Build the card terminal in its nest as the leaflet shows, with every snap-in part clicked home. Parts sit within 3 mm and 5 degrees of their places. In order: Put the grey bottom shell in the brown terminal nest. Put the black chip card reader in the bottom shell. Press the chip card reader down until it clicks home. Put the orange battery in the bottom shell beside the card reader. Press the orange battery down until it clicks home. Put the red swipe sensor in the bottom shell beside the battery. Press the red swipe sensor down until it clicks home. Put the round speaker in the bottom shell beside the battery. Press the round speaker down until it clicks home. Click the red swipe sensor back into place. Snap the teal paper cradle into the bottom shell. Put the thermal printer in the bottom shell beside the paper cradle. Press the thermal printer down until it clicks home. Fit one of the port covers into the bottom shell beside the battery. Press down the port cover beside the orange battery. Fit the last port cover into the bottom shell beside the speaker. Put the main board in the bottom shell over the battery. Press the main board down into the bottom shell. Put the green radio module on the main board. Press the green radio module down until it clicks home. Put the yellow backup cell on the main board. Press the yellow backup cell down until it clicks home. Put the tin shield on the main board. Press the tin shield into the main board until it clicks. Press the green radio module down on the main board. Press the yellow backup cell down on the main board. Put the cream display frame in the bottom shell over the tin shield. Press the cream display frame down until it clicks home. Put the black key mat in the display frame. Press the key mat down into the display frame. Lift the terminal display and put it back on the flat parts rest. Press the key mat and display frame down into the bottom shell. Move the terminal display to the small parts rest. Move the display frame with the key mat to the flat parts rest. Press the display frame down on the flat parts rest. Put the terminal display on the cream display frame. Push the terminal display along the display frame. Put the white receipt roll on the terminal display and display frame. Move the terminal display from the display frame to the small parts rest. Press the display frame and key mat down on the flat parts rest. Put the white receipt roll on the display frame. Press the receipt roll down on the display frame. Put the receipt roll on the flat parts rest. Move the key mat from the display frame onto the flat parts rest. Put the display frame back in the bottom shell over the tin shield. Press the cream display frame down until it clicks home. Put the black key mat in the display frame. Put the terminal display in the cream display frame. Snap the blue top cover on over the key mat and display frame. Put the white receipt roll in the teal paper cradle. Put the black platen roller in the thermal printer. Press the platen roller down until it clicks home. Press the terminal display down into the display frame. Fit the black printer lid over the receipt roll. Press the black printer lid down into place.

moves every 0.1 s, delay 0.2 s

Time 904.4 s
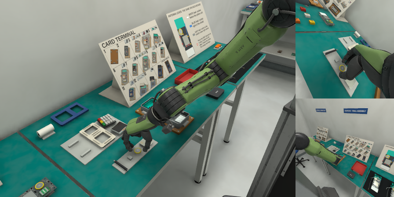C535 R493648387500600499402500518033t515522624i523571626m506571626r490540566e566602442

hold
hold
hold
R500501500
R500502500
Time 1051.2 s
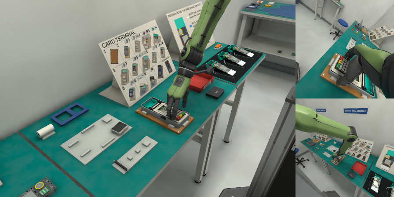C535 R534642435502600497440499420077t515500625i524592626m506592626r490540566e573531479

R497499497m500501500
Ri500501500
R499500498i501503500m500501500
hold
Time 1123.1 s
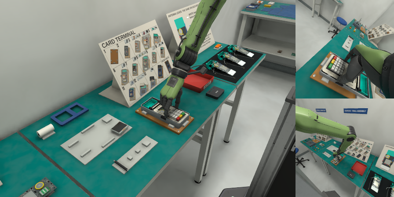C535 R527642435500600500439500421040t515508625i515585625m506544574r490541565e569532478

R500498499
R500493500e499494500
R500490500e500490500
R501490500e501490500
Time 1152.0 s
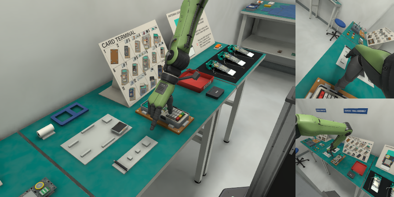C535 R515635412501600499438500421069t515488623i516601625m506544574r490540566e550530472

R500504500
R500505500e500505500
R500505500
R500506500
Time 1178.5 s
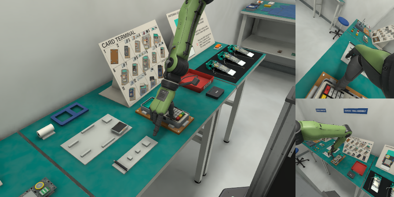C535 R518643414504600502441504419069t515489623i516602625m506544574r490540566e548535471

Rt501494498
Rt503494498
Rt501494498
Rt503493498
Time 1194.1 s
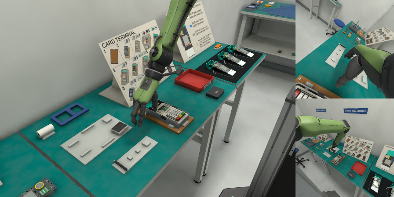C535 R500633417501600499441500419089t515497625i524600626m506602626r490540566e542525467

R462473503500498500500t500503500i500497500m500495500
R464472502500498500500t500505500i500496500
R471476501i500497500m500497500r500500499
R479482501500499501500m500498500r500499500
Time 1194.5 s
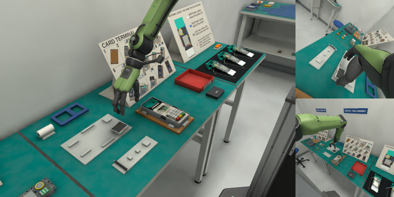C535 R484623419501600499444500417078t515500624i524593625m506593625r490540566e534518460

R489490500t500503500i500499500m500497500
Rt499500500m500499500
hold
Rt500499500
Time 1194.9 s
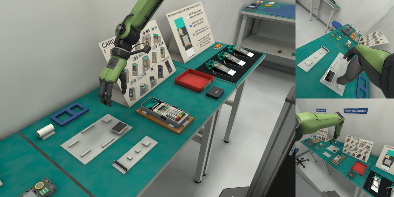C535 R475615419501600499446500416070t515505624i524590625m506589625r490540566e530514456

Rr500501500
hold
R501501500
R500507500e500507500
R500515500e499515499
R499522500e500521500
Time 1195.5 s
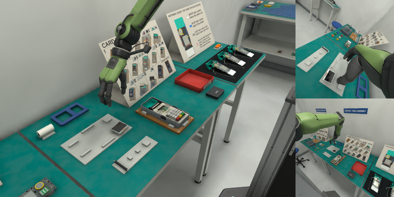C535 R475615419500600499446499416070t515504624i524589625m506589625r490541566e530514456

R499527500e501524501
R500529500e501525502
R500527499e501524501
R499526499e500523501
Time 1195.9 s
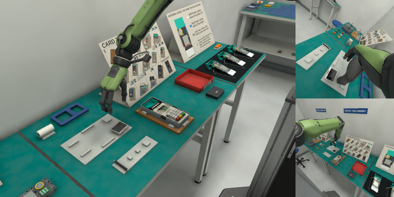C535 R475625419500600499446499416070t515504624i524589625m506589625r490541566e530522456

R498525499e500523500
R498525500e500523500
R498524500e500523500
R498521500e499522499
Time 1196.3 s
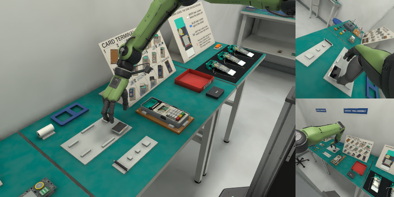C535 R475635419500600499445499416070t515504624i524589625m506589625r490541566e531532457

R499514499e498516498
hold
hold
R501499500
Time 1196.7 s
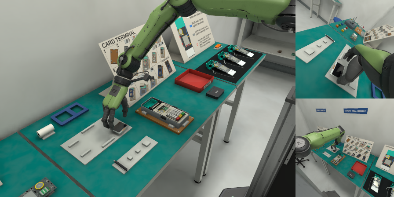C535 R474643419501600499446499416070t515504624i524589625m506589625r490541566e530541456

hold
hold
R500501500500499499500t500501500m500499500
R501500501t500506500i500497500m500497500r500500499
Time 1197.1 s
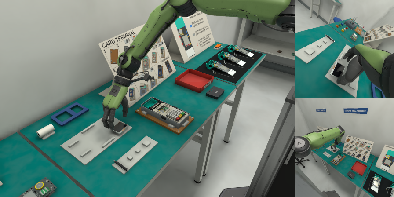C535 R475642419500600499446499416070t515504624i524589625m506589625r490541566e530541456

Rt500502500i500498500m500499500r500499500
Rt500504500i500498500m500498500r500500499
Rt500499500i500501500m501500500r500500501
hold
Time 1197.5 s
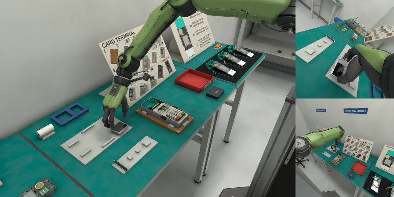C535 R475642420501600499447500415064t515508624i524587625m506587625r490540566e530541456

Rt500498500m500501500
hold
R500501500
R500502500
R500502500i500499500
R500503499
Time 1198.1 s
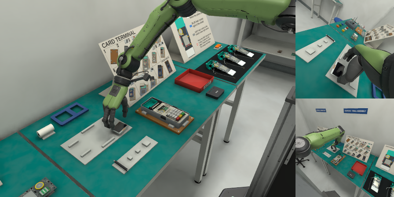C535 R475643420501600499447500415066t515507625i524588625m506587625r490540567e530541456

R500504499
R500504500
R500504500
R501504500
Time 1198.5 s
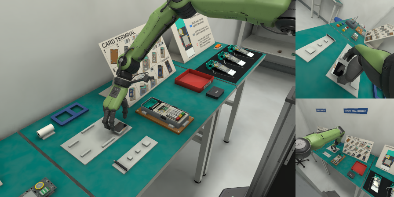C535 R475644420501600499447500415066t515506625i524587625m506587625r490540567e530543456

R501505500e501505501
R500505500
R500505500
R500504499
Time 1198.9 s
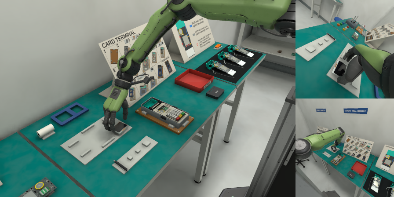C535 R475646420501600499447500415066t515506625i524587625m506587625r490540567e530544456

R500505500
R500505500
R500504500
R500503500
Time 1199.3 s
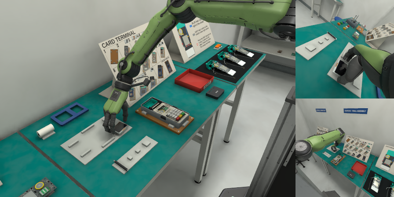C535 R475648420501600499447500415066t515506625i524587625m506587625r490540567e530546456

R500503500
R501503500
hold
R500501499
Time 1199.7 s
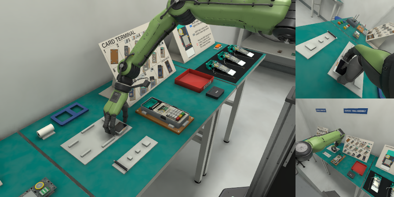C535 R475650420501600499447500415066t515506625i524587625m506587625r490540567e530548456

R500501499
hold
hold
Rt500505500i500495500m500495500
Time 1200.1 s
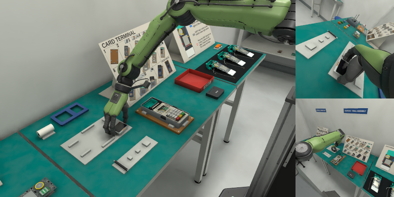C535 R475650420501600499447500415066t515506625i524587625m506587625r490540567e530549456

hold
Ri500495500m500495500
Rt500504500i500495500m500495500
Rt500504500
Rt500499500i500499500m501500500
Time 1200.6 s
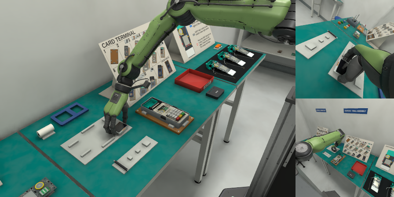C535 R475650420501600499447500415056t515511625i524582625m506583625r490540567e530549456

Rt500505500i500498500m500499500r500500499
Rt501511499i500495499m500496499r500500497
Rt501515498i499494499m500493498
Ri499494499r500500497
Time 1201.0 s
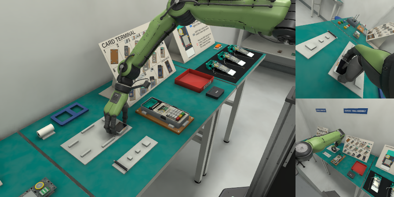C535 R475650420501600499447500415054t515511625i524580626m507581625r490540566e530549456

Rt501515498i499491499m500492499r500500497
Rr500500497
Rr500500497
Rt500515498r500500497
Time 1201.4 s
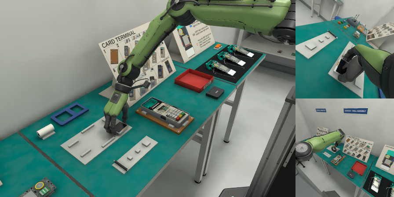C535 R475650420501600499447500415051t515513624i523580625m507580625r490540562e530549456

hold
R500499500r500501497
R500494500e501495501
R500485500e501486501
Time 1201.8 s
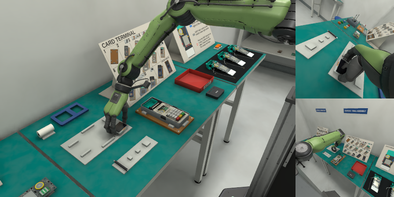C535 R475650420501600499447500415051t515513624i524579625m507579625r490540559e530549456

R501478500r500501499e500479500
R501476500e500477500
R501479500e501479501
R501485500e501486501
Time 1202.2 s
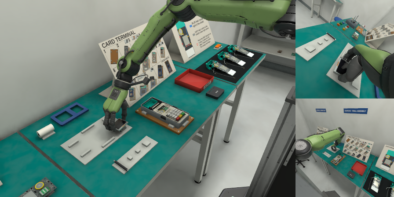C535 R475645420501600499447500415051t515513624i524579625m507579625r490542556e530544456

hold
hold
hold
hold
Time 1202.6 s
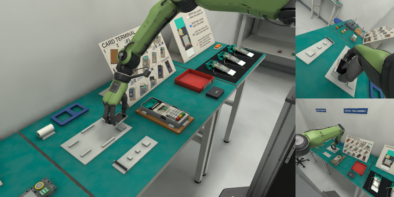C535 R475639420501600499447500415051t515513624i524579625m507579625r490542556e530537456

hold
R500497500
R500492500e500493500
R500485500e500486500
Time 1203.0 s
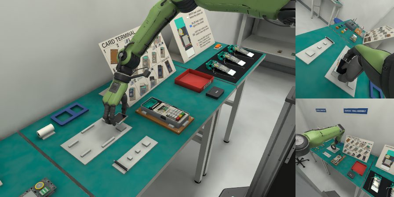C535 R475639420501600499447500415051t515513624i524579625m507579625r490542556e530538456

R500478499e500480500
R501473499e499476499
R501470500e499475499
R501471501e499476499
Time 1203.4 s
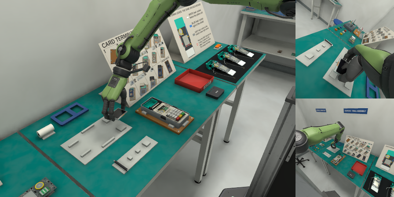C535 R475632420501600499447500415051t515513624i524579625m507579625r490542556e530532456

R502472501e500476500
R503475500e500477500
R503474500e500477500
R503474500e500477500
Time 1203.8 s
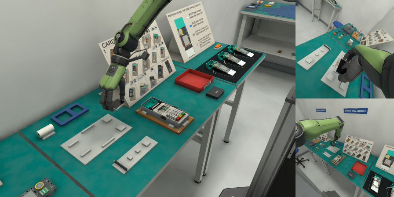C535 R474621420503600498447500415051t515513624i524579625m507579625r490542556e530522455

R502474500e500477500
R502474500e500477500
R502474500e500477500
R502475501e500478501
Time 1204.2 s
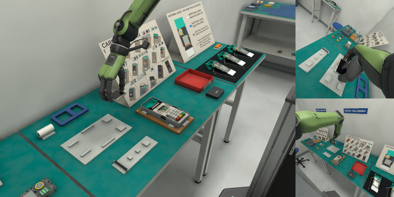C535 R474611419502600498447500415051t515513624i524579625m507579625r490542556e530512456

R502479500e501479502
R502485500e502484502
R501492500
R500498500
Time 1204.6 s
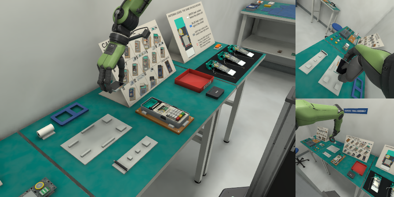C535 R475602420501600499447500415051t515513624i524579625m507579625r490542556e530502456

Rt502515498m499492498r500501500
hold
hold
R506506502500500501500
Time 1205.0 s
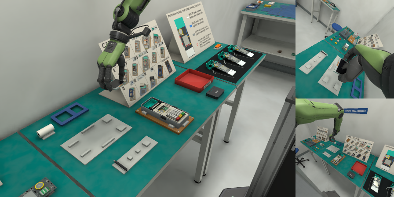C535 R475601420501600499447500415051t515513624i524579625m506579625r490543556e530500456

R513513505500500502500
R521522509500501503500
R526527512501501504500
R530530511501501504500
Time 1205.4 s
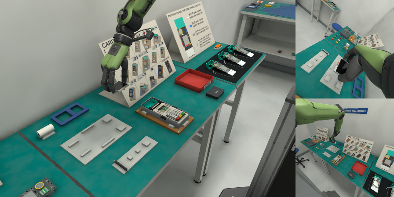C535 R478605421500600499447499415051t516513624i523579625m506579625r490543556e532502458

R532530508502501503500t500515499
R533529505502502503500
R534528503502502503500
R535527502502501502500
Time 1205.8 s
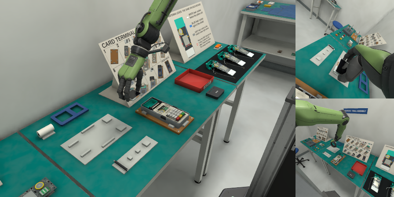C535 R490617426494600501445498416051t516513624i523579625m506579625r490543556e540511466

R536526500503501502500
R536524498503501502500
R535521496503501502500t499516498i500493500
R530516496
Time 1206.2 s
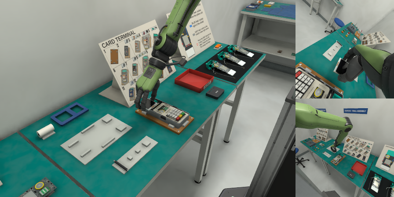C535 R504629427491599504443498418051t516513625i523579625m506579625r490543556e551521472

R523511496501500500500
R512505498501500500500
R504501499t501514498m500493499
Rm500494499
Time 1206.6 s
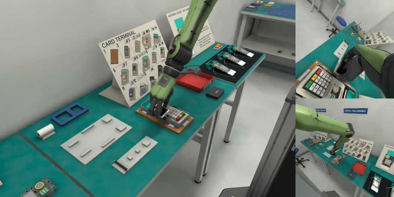C535 R516635425489599507443500418051t514513625i524579626m506579625r490543556e561529475

Rt501513498i499494499
hold
hold
Rt502515498i500493499m500493498
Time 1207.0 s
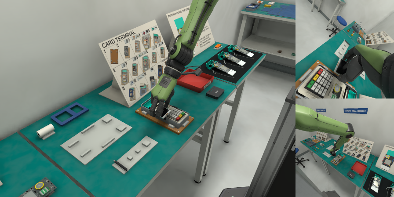C535 R516635425490599508443500418051t514513624i524579626m506579625r490543556e562529475

R500501500
R500502500
R500502500m500493499
R500503499e500503500
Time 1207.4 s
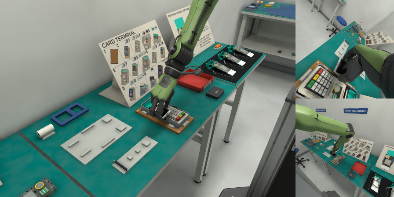C535 R516636425489599508443500418051t515513624i524579625m506579625r490543556e562529475

R500504499
R500504499
R500504500
R500505500e500505500
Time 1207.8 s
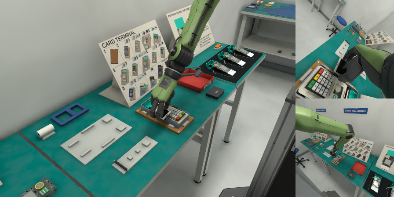C535 R516637425489599507443500418051t515513624i524579625m506579625r490543556e562530475

R500505500
R500505500e500505500
R500504500
R500505499e499505500
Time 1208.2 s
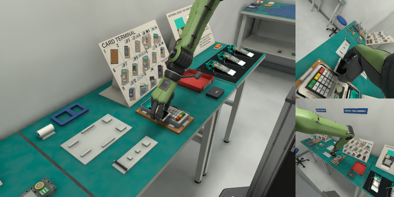C535 R516639425489599507443500418051t515513624i524579625m506579625r490543556e562532475

R500504499
R500504500
R500503500
hold
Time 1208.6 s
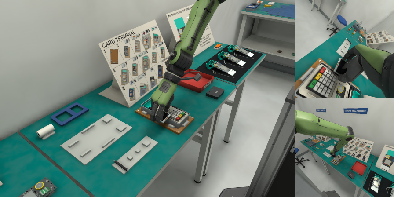C535 R516641425489599508443500418051t515513624i524579625m506579625r490543556e562534475

R500501500
R500501500
hold
hold
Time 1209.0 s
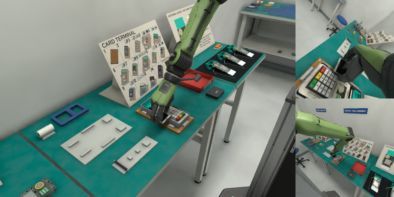C535 R516642425489599507443500418051t515513624i524579625m506579625r490543556e562535475

hold
hold
R501500501
R502501501
R502501502
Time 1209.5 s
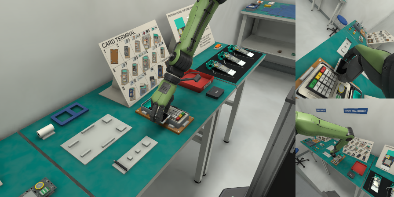C535 R516642425490599508443500418051t515513624i524579625m506579625r490543556e562535475

R502501502
hold
hold
hold
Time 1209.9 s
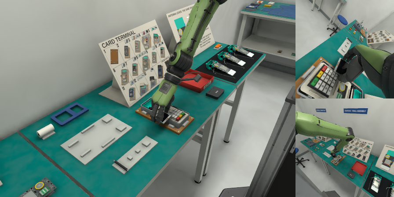C535 R516642426490599508443501418051t515513624i524579625m506579625r490543556e562535475

hold
hold
Ri498492499
hold
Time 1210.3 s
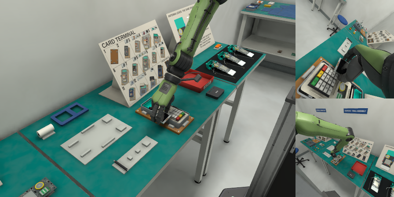C535 R516642426490599508443501418051t515513624i524579625m506580625r490543556e562535475

hold
hold
hold
hold
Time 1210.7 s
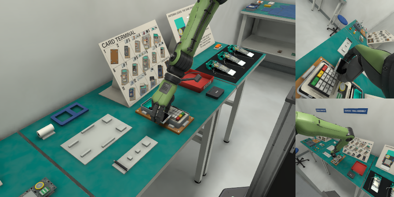C535 R516642426490599508443501418051t515513624i523579625m506579625r490543556e562535475

hold
R501499501
R501499501500499500500
hold
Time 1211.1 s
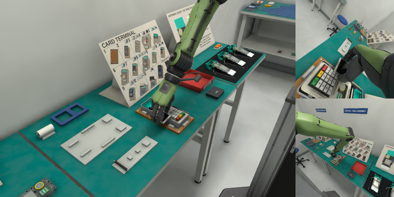C535 R516642426490599508443501418051t515513624i523579625m506579625r490543556e562535475

hold
hold
hold
hold
